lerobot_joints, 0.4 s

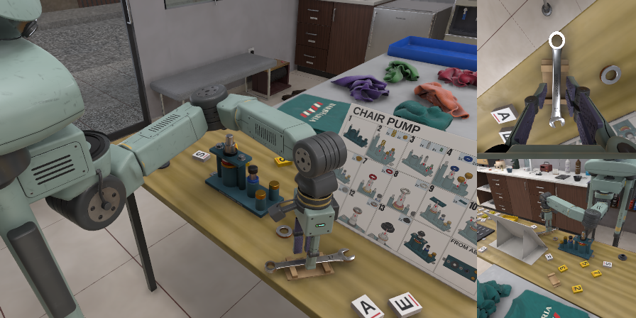R joints -11 98 80 115 79 95 110, 520 -321 44, 0 0 -100, 58 81 0, 34. Torso joints 577. Base. Camera 83 -575 598, 58 61 -54, 71 -70 -2
{"j1.pos": -11.1, "j2.pos": 97.6, "j3.pos": 80.3, "j4.pos": 115.4, "j5.pos": 78.9, "j6.pos": 95.2, "j7.pos": 110.2, "grip.pos": 28, "t1.pos": 576.9, "forward.pos": 0.0, "left.pos": 0.0, "turn_left.pos": 0.0}

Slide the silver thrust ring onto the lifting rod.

{"j1.pos": -16.3, "j2.pos": 98.4, "j3.pos": 77.3, "j4.pos": 116.5, "j5.pos": 76.8, "j6.pos": 97.3, "j7.pos": 113.6, "grip.pos": 43, "t1.pos": 576.9, "forward.pos": 0.0, "left.pos": -0.1, "turn_left.pos": 0.0}
